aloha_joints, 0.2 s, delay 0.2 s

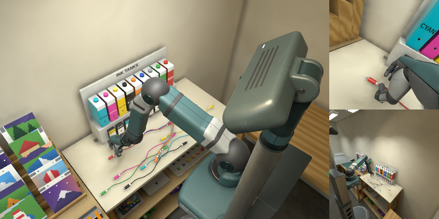R joints -12 59 108 -26 24, 600 139 30, 3 25 -97, 99 -12 0, 13, tips 17 27 107, 17 67 108, 6 43 74. Torso joints 788. Base. Camera -111 531 1197, 46 -50 -74, -73 -68 1
[-0.202, 1.028, 1.880, -0.454, 0.412, 0.14, 0.017, 0.027, 0.107, 0.017, 0.067, 0.108, 0.006, 0.043, 0.074, 0.788, 0.000, 0.000, 0.000]

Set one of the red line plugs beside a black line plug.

[-0.208, 1.051, 1.866, -0.467, 0.419, 0.15, 0.017, 0.027, 0.107, 0.017, 0.068, 0.108, 0.006, 0.043, 0.073, 0.788, 0.000, 0.000, 0.000]
